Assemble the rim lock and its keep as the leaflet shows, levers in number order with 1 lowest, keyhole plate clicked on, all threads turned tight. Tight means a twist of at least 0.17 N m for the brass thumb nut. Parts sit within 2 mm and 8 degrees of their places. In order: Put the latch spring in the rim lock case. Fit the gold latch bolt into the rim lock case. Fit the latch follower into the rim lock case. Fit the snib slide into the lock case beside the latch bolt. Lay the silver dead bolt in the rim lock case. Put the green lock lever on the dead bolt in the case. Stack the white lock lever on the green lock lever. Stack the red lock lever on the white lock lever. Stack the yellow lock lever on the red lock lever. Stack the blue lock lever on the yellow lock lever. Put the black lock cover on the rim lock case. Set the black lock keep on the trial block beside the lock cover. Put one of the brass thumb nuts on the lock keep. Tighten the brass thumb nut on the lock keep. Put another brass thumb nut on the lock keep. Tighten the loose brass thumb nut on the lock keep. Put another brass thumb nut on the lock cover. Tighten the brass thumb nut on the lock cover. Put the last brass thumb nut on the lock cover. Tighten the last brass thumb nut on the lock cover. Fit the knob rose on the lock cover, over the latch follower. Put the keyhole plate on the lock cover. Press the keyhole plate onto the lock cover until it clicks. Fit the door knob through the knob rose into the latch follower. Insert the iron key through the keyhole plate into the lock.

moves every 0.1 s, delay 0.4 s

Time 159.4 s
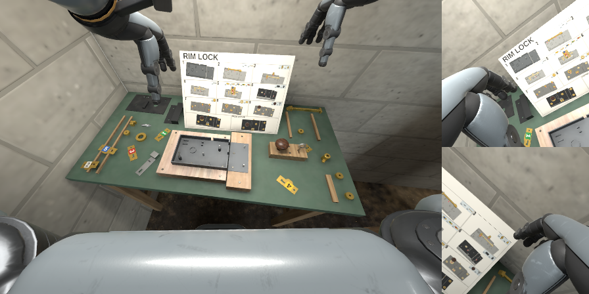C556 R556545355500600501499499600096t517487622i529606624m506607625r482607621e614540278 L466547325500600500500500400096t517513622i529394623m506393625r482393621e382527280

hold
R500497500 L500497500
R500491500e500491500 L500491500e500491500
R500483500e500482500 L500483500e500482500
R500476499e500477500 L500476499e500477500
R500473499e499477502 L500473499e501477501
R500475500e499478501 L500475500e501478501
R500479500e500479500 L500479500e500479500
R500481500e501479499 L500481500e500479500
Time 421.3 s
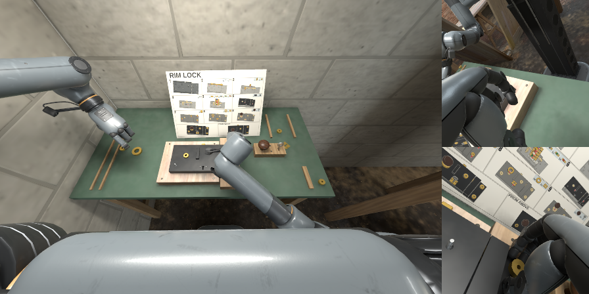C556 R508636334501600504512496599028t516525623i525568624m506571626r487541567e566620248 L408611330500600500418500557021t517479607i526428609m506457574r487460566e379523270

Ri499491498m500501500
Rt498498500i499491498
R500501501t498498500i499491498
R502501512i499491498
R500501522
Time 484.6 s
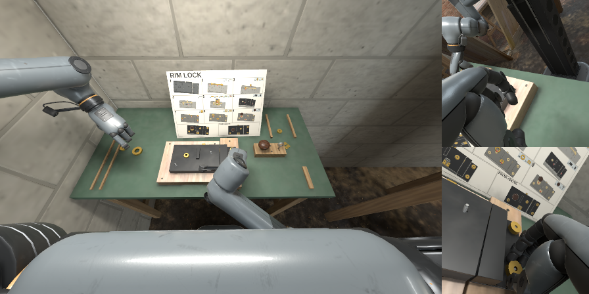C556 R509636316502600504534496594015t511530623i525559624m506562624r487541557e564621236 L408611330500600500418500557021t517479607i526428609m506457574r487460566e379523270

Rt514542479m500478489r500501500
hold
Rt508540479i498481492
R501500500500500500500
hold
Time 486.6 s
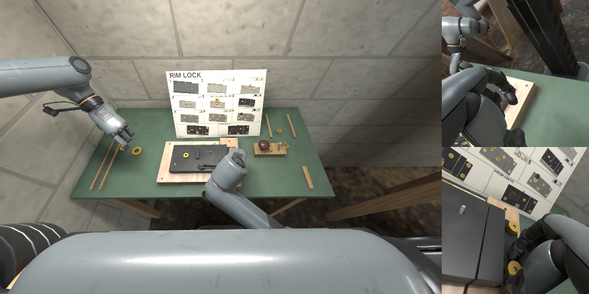C556 R509636316502600504536496593024t519526623i525565625m506568625r487542558e562622236 L408611330500600500418500557021t517479607i526428609m506457574r487460566e378523270

R502499499500484501500t500501500
hold
hold
hold
hold
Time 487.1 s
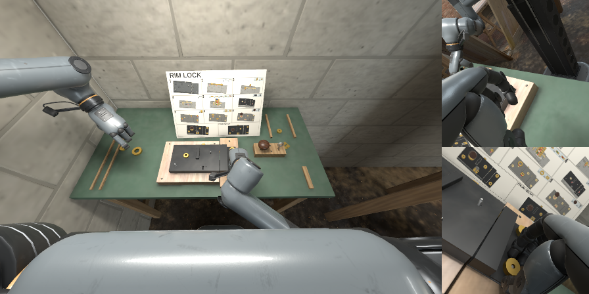C556 R510636316500600505500495600026t516526623i525568625m506567625r487541566e576618235 L408611330500600500418500557021t517479607i526428609m506457574r487460566e378523270

Rt500504500i500495500m500495500
hold
Rt500504500i500498500m500495500
Rt500498500i500501500m500495500
Rt501500500i500498500m500499500
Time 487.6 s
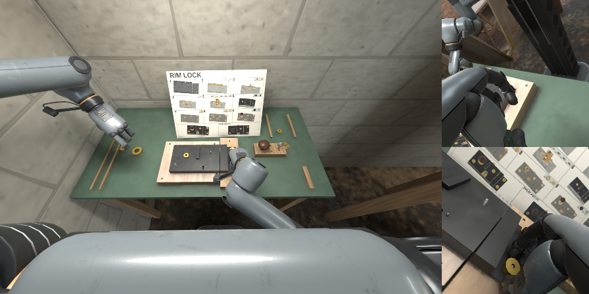C556 R510636315499600504496496600025t516526623i525568625m506567625r487540566e578618235 L408611330500600500418500557021t517479607i526428609m506457574r487460566e378523270

R500500500t502516495i499490497m500493496r500500499
Rt503529489i499484494m500487493r500500497
Rt503527490i499486495m500488494
R500499500500503500500t504529488i499484494m500487494r500500497
R500499500500508500500i499484495r500500497
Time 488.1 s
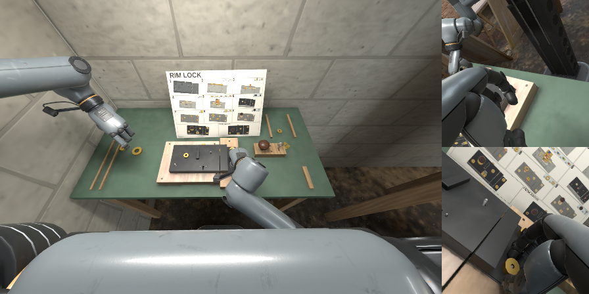C556 R510635316499600504496496600019t517528623i525565625m506562625r487540566e577618235 L408611330500600500418500557021t517479607i526428609m506457574r487460566e378523270

R500499500500512499500r500500497
R499499500500514499500t507532486i498482493m500486493r500500497e485505502
R500499500501514500500t508536483i498479492m500484492r500500497
R500499501500514500500t509539480i498477491m500482490
R500499501500514500500i498478491r500501498
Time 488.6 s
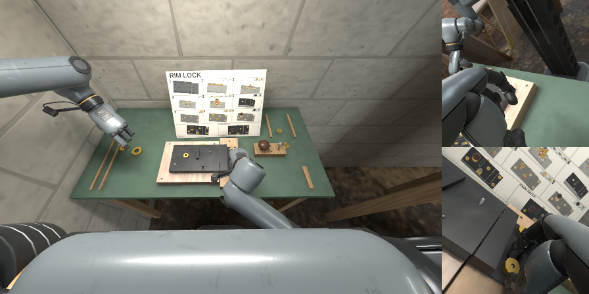C556 R510636315500600504503496600015t514531622i525564624m506560624r487540562e575618234 L408611330500600500418500557021t517479607i526428609m506457574r487460566e378523270

R501499500500514500500t511539480
R501499500500514500500m500483491r500501499
R499499501500514500500
R499499501500514500500t512539480i498478491m500486493r500501499
R499499501500513500500
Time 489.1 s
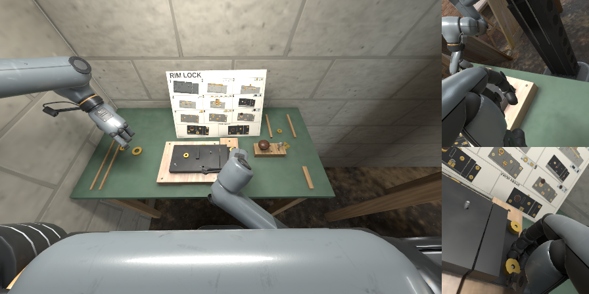C556 R510636316501600504529496595013t512531622i525563624m506559623r487541558e567621235 L408611330500600500418500557021t517479607i526428609m506457574r487460566e378523270

R499499501500511500500
R499499501500508500500
R499499501500506500500t515539480r500501500
R499499501500505500500
R499499502500505500500
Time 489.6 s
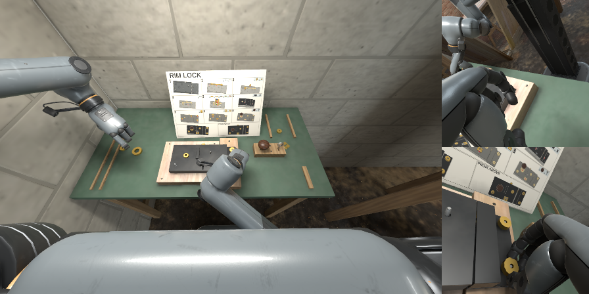C556 R510636316502600504552496585011t512532622i525563624m506556622r487542556e557622235 L408611330500600500418500557021t517479607i526428609m506457574r487460566e378523270

R498499502500505500500t515538479i498476490m500490495e495501505
R497499504500504500500t514538479i498475489m500498499
R497499504500504500500m500504503
R497499504500503501500
L499501501
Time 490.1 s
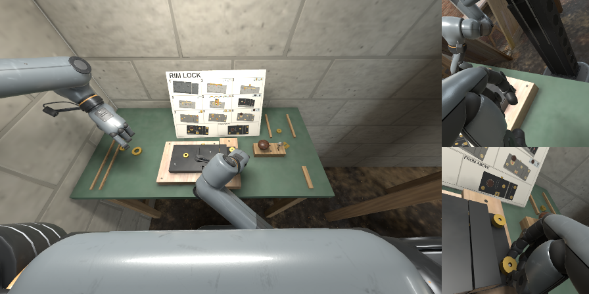C556 R510636315503600503562496579005t513534622i525564625m506547618r486543556e553622236 L408611330500600500418500557021t517479607i526428609m506457574r487460566e378523270

hold
Rt515537479i498473488m500504503
hold
R499501501500500500500
Rt516538479m500505504
Rt515537479m500502502
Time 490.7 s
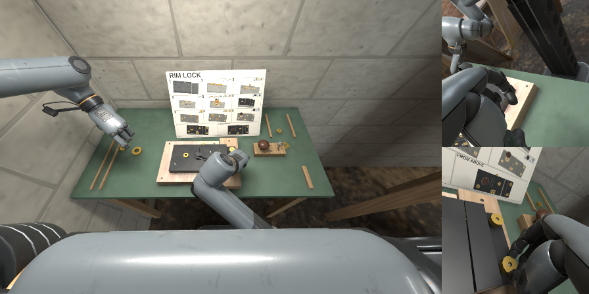C556 R510635315503600503566496575005t513535622i525565625m506548618r486543556e551622237 L408611330500600500418500557021t517479607i526428609m506457574r487460566e378523270

Rm500499500
Rt510523491i498482494m500499499
Rt502504499i500497499
Rt500499500i500501500m500501500
Rt500499500i500501500m500503501
R499500502t501499500i500502500m500504501
Rt501499500i500502500m500504501 L500500501
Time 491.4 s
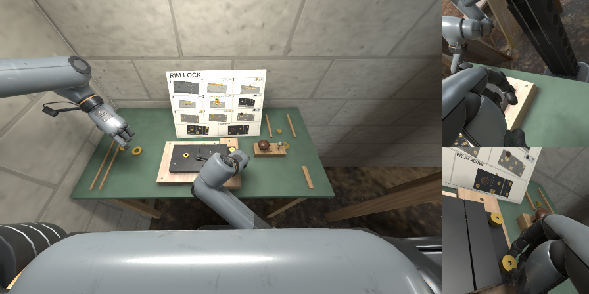C556 R511636315503600503566496575007t514535622i525565625m506551621r486543556e551622236 L408611330500600500418500557021t517479607i526428609m506457574r487460566e378523270

Rt503494500i501506500m500513502r500499503
Rt504493501i500504500m500517503r500498506
Rt504493501i500500499m500518503r500497507
Rt502498501i500497500m500507502r500499506
R500500500500497500500i500497500m500500501
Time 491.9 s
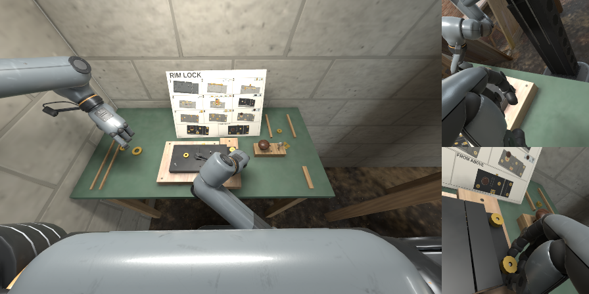C556 R510635315503600503566496575014t513531622i525569625m506553621r486543557e551622236 L408611330500600500418500557021t517479607i526428609m506457574r487460566e378523270

R499499501501492500500i500498500m500497500r500500502
R499499502501487500500r500500502
R499500501500484500500t500500501
R500500500500484500500
R500500500500485500500 L500500499
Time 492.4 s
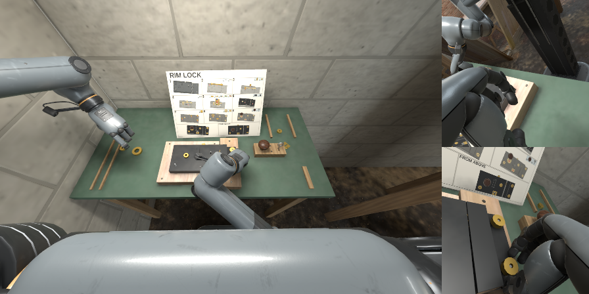C556 R510635315503600503563496577028t517525623i526569625m506570625r487541565e552622236 L408611330500600500418500557021t517479607i526428609m506457574r487460566e378523270

R500500499500485500500
R500500499500484500500t500500499
R500500500500484500500
R501500500500485500500e521495502
R505500502500488501500
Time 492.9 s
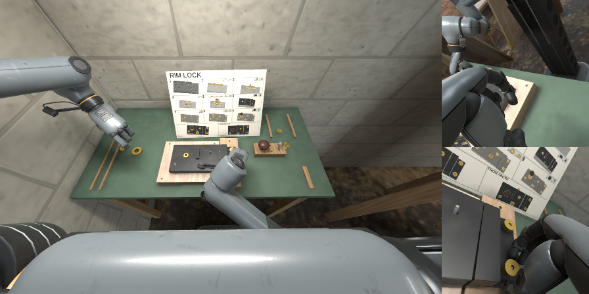C556 R510635316502600504539495592027t517525624i525568625m506569625r487541567e561622235 L408611330500600500418500557021t517479607i526428609m506457574r487460566e378523270

R515501507500493501500
R514501510
R494501508
R479501500
R480501485t503502501 L499500501
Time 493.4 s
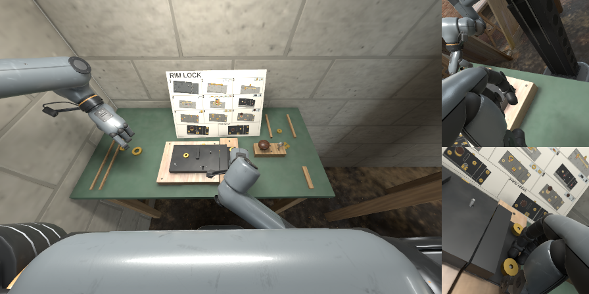C556 R511636316500600505513495599027t517525623i525568625m506569625r487541567e572620235 L408611329500600500418500557021t517479607i526428609m506457574r487460566e378523270

R492501478t508504501
R514500483t503503500
R525500496t500501500m500496499e521493490
R522501512i499493499m500494499
R506500521i499491499m500499500
